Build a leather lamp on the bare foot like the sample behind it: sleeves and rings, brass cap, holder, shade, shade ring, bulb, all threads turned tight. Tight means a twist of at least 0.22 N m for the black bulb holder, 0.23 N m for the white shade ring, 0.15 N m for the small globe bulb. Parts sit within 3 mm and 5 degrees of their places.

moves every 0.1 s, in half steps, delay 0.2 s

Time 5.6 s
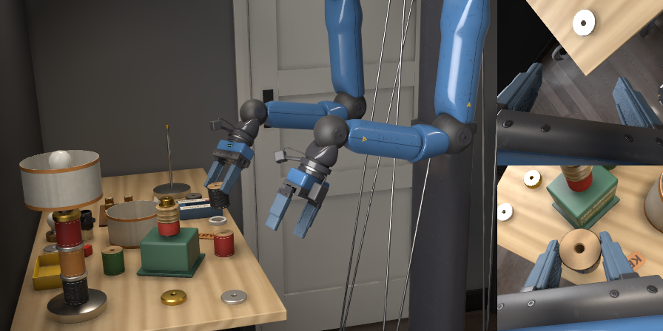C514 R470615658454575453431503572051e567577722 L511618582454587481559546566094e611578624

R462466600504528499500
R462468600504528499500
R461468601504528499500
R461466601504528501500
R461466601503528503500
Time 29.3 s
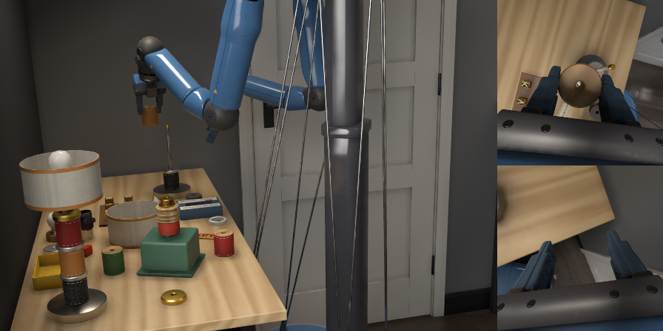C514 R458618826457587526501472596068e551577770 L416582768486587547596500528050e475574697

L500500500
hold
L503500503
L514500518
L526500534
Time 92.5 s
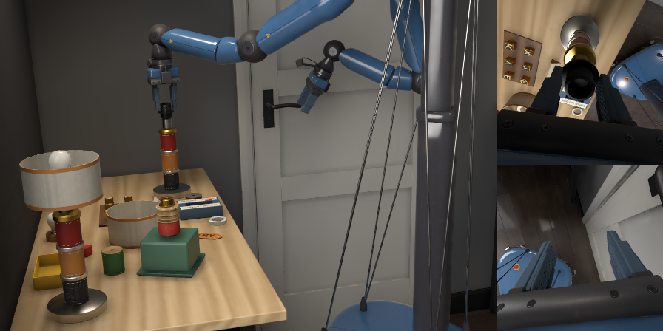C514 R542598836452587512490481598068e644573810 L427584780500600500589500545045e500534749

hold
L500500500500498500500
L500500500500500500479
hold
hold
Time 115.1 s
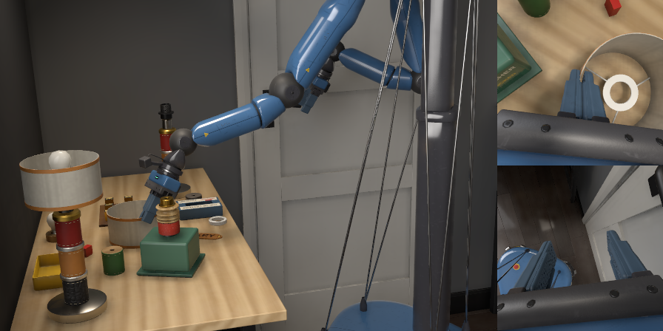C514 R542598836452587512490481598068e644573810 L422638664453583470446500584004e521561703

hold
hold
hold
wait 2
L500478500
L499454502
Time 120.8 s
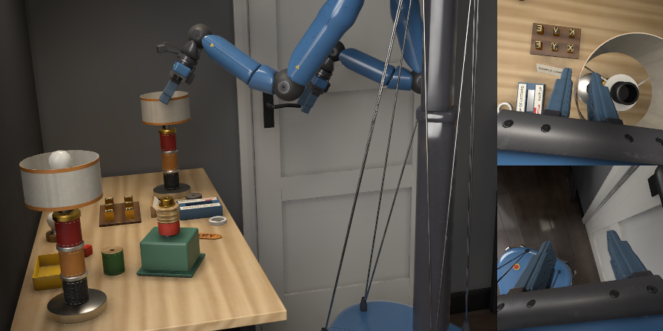C514 R542598836452587512490481598068e644573810 L427575761445583491487502599024e525562738

hold
L506476502
L515454500502498501540
L525444490510488501540
L533448476518476503540
L535472462526464505540
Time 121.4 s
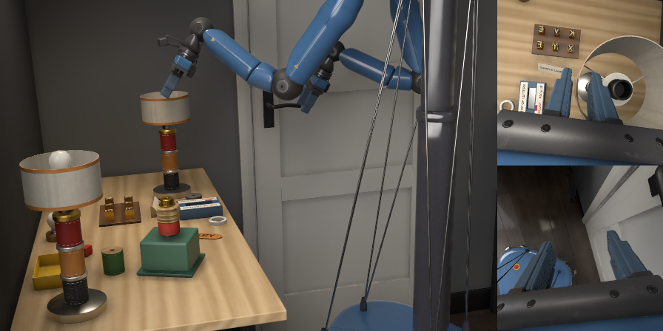C514 R542598836452587512490481598068e644573810 L429568760445583492485500599024e524561739

L535502451530458504540
L536526449533456500536
L536544449533454498500
L536558449532452498500
L538566450530452497500
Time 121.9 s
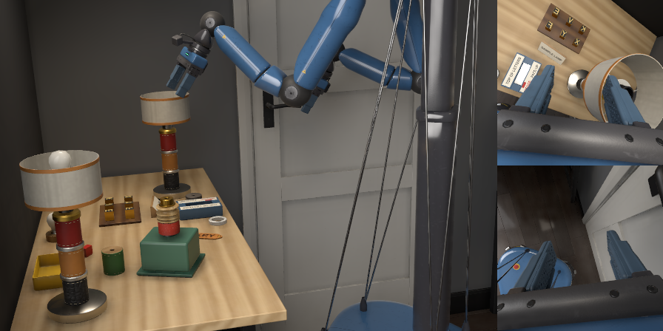C514 R542598835452587512490481598068e644573810 L439567749446584494451474583071e529566733

L538574450528452495500
L538580450529452493500
L538586450527452493500
L538588450525452492500
L537590452524452494500
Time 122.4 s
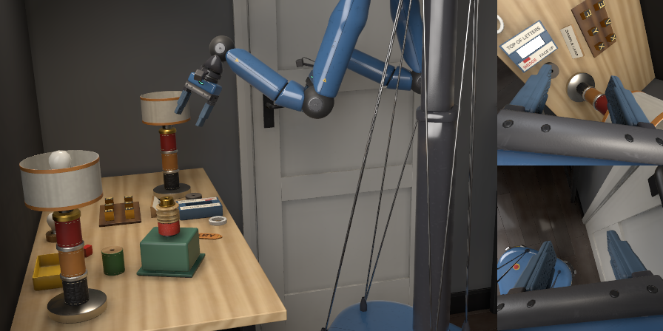C514 R542598836452587512490481598068e644573810 L449587734453588496419459542072e544573724

L537592454522452493500
L537592454521454491500
L537592454521454491500
L535594453520452493500
L535594453519452492500
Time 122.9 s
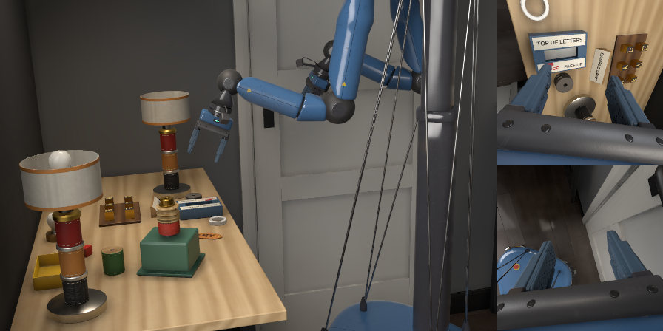C514 R542598836452587512490481598068e644573810 L460613721462592496408462492072e559577719

L534592455517454492500
L534588457515456491500
L528570466510464492500
L521546476507474496500
L509522488
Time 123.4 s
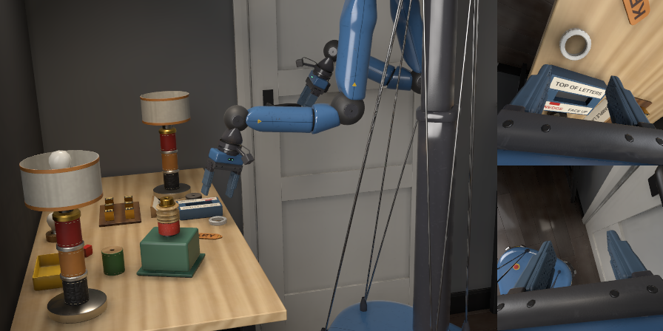C514 R542598835452587512490481598068e644573810 L469639708471596497419474448072e565578718

hold
L499498502500500500500
hold
L500500500501500498500
L496504499500500492500
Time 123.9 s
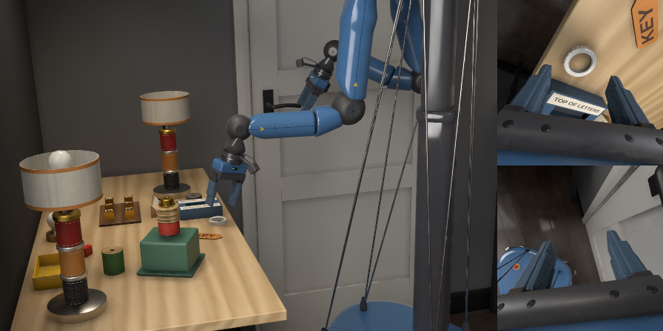C514 R542598836452587512490481598068e644573810 L471643706472596497423476440072e566578718

L494510498502500486500
L490518497504500478500
L490524497504500470500
L490532497504500470500
L492540500502500478500
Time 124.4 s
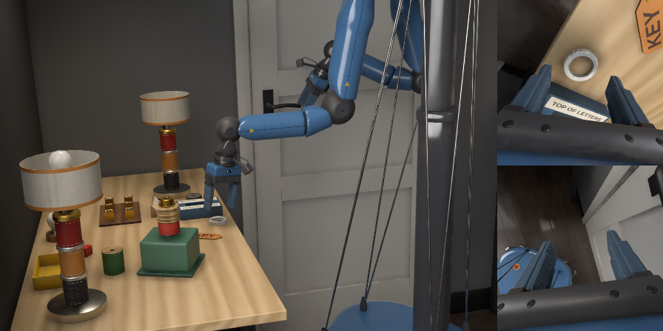C514 R542598836452587512490481598068e644573810 L469646706486599499421488440072e558577717

L496538499501500488500
L500528500
L502514501
hold
hold
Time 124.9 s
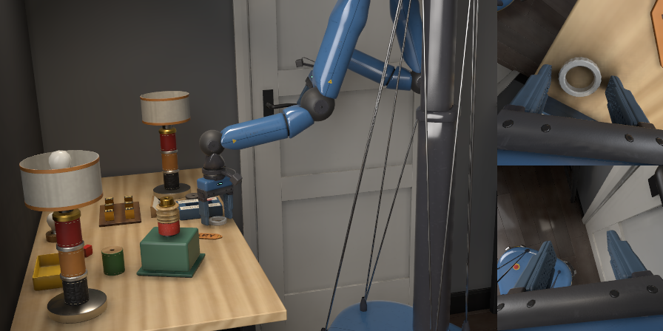C514 R542598835452587512490481598068e644573810 L468656706500600500420500440072e544573715

L500500500500500500495
hold
hold
hold
L500498500500500500495
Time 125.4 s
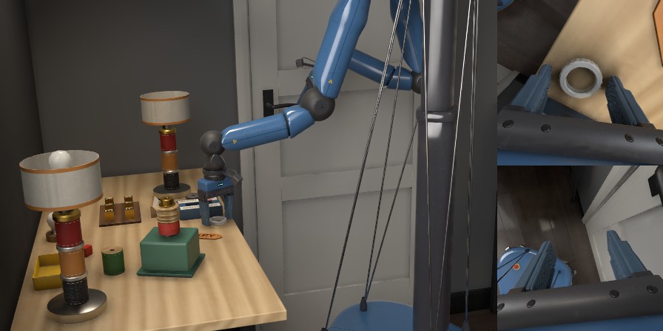C514 R542598836452587512490481598068e644573810 L468656706500600500420500440069e544573715

hold
L500500500500500500495
L500500500
L500500500500500500495
hold
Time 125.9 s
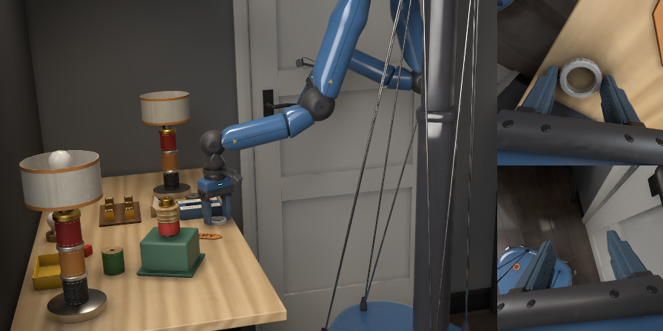C514 R542598836452587512490481598068e644573810 L468656706500600500420500440057e544573715

L500498500500500500495
hold
hold
L500500500
L500500500500500500495
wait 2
L500478500
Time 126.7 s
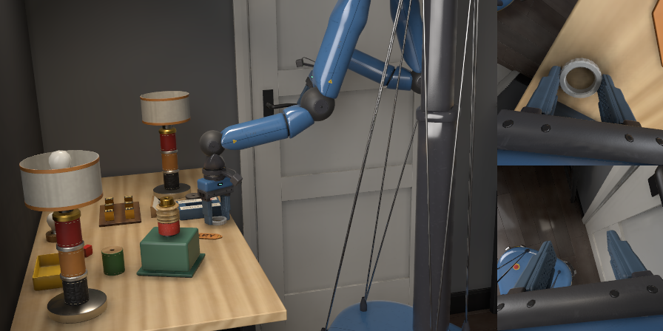C514 R542598836452587512490481598068e644573810 L468656706500600500420500440051e544573715

L499454502499498502500
L497432505501490504500
L491416510502482509500
L485406519505472514500
L481402524506462518500
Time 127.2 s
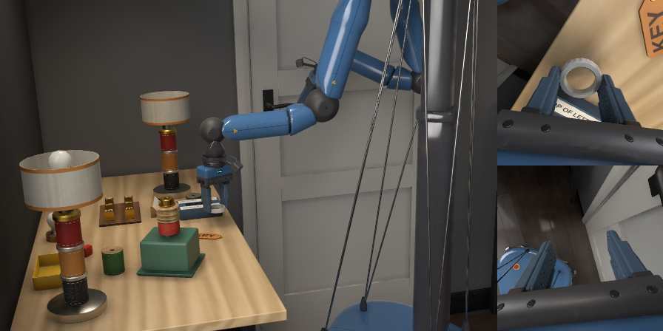C514 R542598836452587512490481598068e644573810 L467644706497600500423498436051e547574715

L479400525508456519500
L476400527509456519500
L476400529512454518500
L475400531514452518500
L473402532516450517500
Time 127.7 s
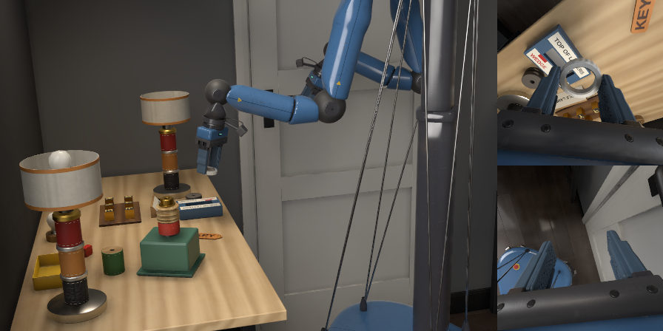C514 R542598836452587512490481598068e644573810 L462616713479598502454492412051e552576717

L472402534521448516500
L470404536523444516500
L469406539526440513500
L468410543532436511500
L467416547535430509500
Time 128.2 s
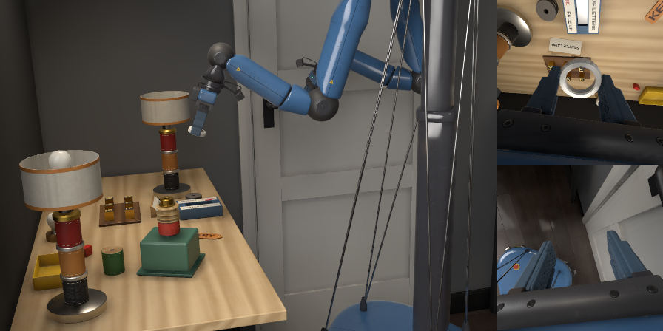C514 R542598836452587512490481598068e644573810 L454589723462592505504507400051e547574719

L466426549538428506500
L466438549541428500500
L466452549540428496500
L466466549539428494500
L468480550540428490500
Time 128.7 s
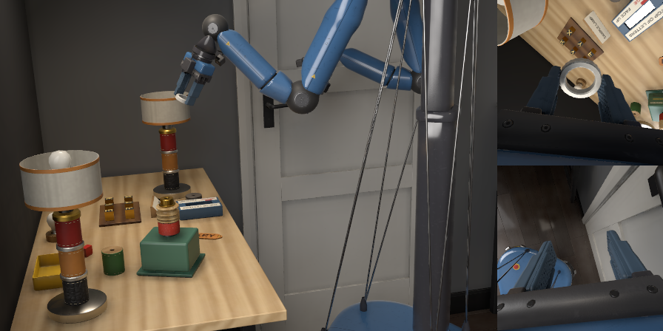C514 R542598836452587512490481598068e644573810 L445568736454588508563539432051e533569723

L471490548540428488500
L471496548539428485500
L471498548536428482500
L471500548534426480500
L471500548532426479500
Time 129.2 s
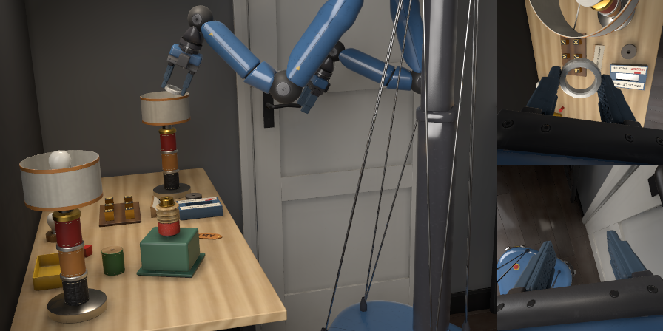C514 R542598836452587512490481598068e644573810 L436565750459591510591541504051e522562730

L471500548530426481500
L473500547526428480500
L480500536518442480500
L487498526511458482500
L495498511505478489500
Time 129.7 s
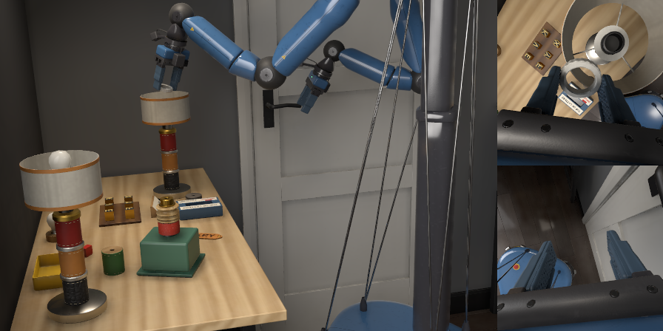C514 R542598836452587512490481598068e644573810 L429565763471595511570513571051e511552737

L499498502
hold
hold
L500500500500498500500
L499502502
